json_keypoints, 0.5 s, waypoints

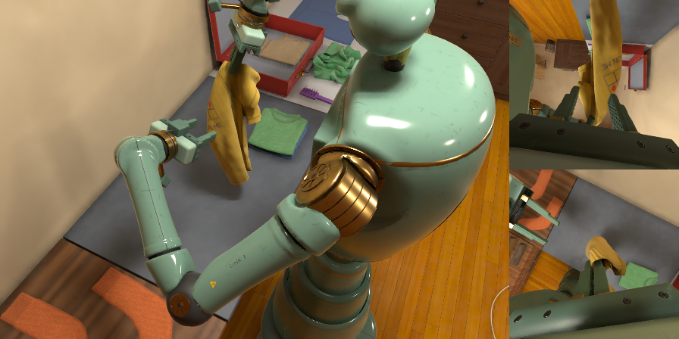R 388 -62 1286, 27 24 -93, 66 -75 0, 3. L 395 85 1201, -12 -91 -40, 98 -17 10, 50. Base. Camera 0 624 1862, 27 -57 -78, -90 -44 1
{"right": {"points": [355.5, -91.1, 1397.9, 380.3, -53.7, 1286.0, 395.6, -71.1, 1286.0]}, "left": {"points": [409.7, 193.7, 1248.5, 429.5, 78.6, 1204.0, 360.9, 90.7, 1197.2]}, "base": [0.0, 0.0, 0.000]}

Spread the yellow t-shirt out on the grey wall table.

{"right": {"points": [368.7, -72.1, 1396.1, 403.2, -45.2, 1283.7, 412.1, -68.0, 1283.6]}, "left": {"points": [383.1, 185.6, 1232.7, 414.5, 72.2, 1190.4, 344.7, 75.7, 1187.2]}, "base": [0.2, 0.0, 0.000]}
